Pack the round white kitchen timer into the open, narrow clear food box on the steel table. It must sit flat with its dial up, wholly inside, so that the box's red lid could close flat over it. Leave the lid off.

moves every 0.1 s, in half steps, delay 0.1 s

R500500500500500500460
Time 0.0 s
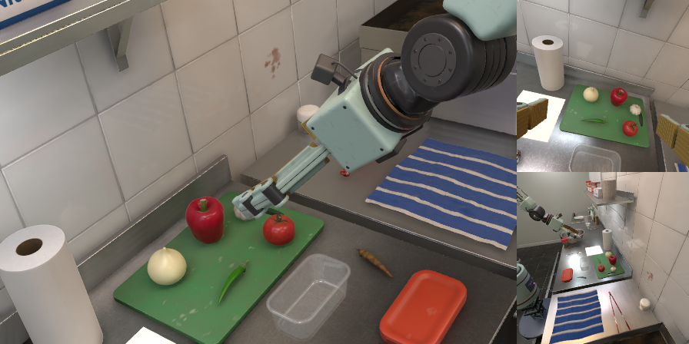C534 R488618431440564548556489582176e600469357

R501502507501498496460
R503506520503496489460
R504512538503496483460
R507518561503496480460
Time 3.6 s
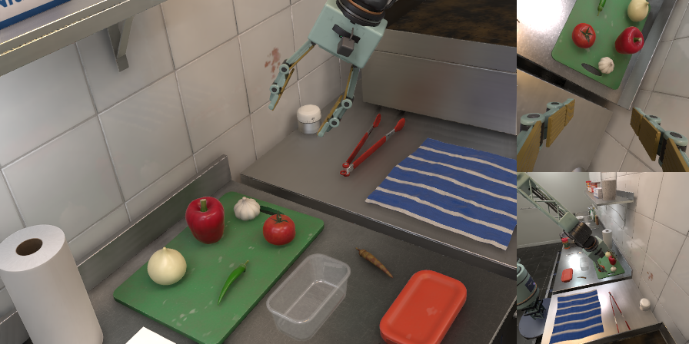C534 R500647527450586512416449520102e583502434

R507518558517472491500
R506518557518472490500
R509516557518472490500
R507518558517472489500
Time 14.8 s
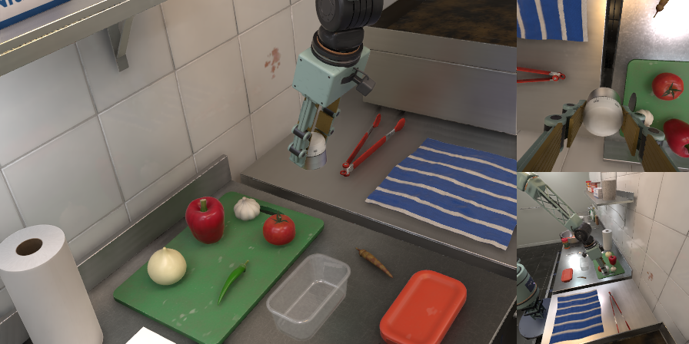C534 R502662509475594524434502425060e571499422

R487502394
R487500394
R487502394496496499500
R488502395494496500500
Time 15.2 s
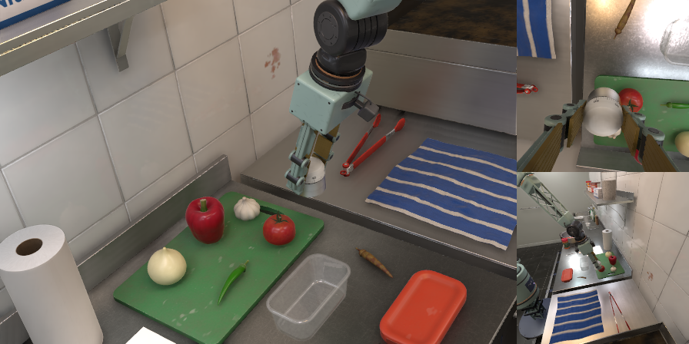C534 R499663486475594524436502423060e570493409

R488502395494496500500
R488500395
R487502397494496500500
R487500397494494500500
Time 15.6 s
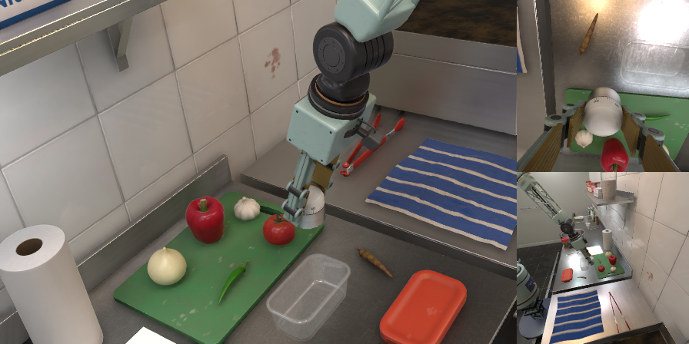C534 R496663463474594522437501422060e569488397

R487500397
R487500405496496501500
R491502418496496501500
R493502442496498501500
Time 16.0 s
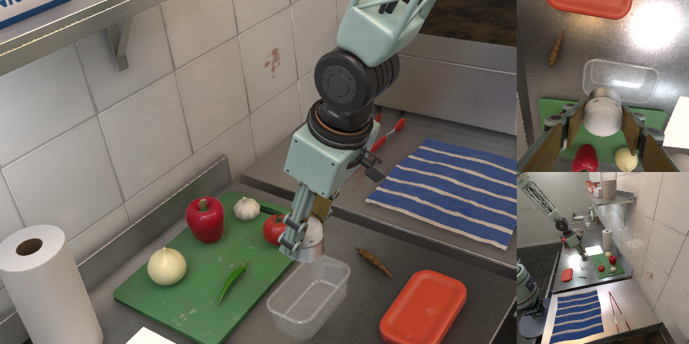C534 R494663444472594521439500420060e568485389

R493498465496500501500
R496498484
hold
hold
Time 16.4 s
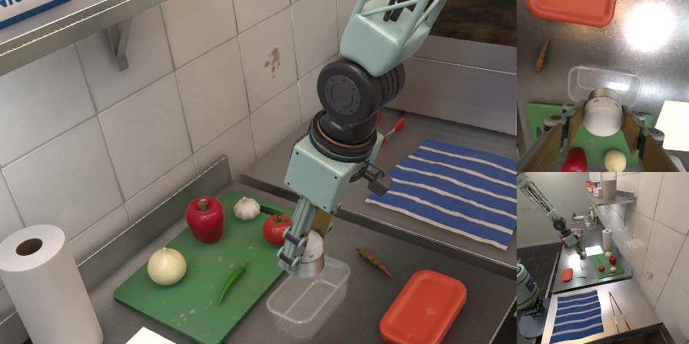C534 R493664438471594519440498420060e568484385

hold
R500506500501500501500
R500514500503500503500
R500528500
